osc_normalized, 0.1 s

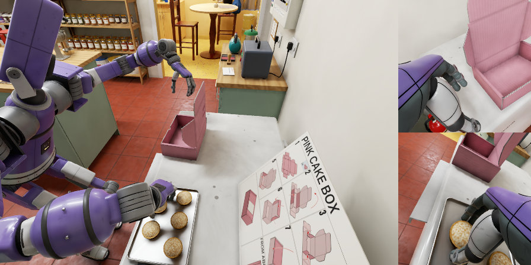R 575 -185 22, -9 2 -100, 22 97 0, 55, tips 15 11 125, 21 81 125, 4 81 125, -13 82 121. L 543 344 141, -9 -33 -94, -97 26 0, 64, tips 15 -7 125, 21 -86 125, 4 -86 125, -13 -86 122. Base. Camera 751 -503 593, -11 77 -63, 99 14 0

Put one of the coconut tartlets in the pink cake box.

[0.000, 0.000, 0.000, 0.000, 0.000, 0.000, 0.01, 0.000, 0.014, 0.000, 0.000, -0.018, 0.000, 0.000, -0.012, 0.000, 0.000, -0.012, 0.000, 0.000, 0.000, 0.000, 0.000, 0.000, 0.000, -0.33, 0.000, 0.000, 0.000, 0.000, 0.000, 0.000, 0.000, 0.000, 0.000, 0.000, 0.000, 0.000, 0.000, 0.000, 0.000]
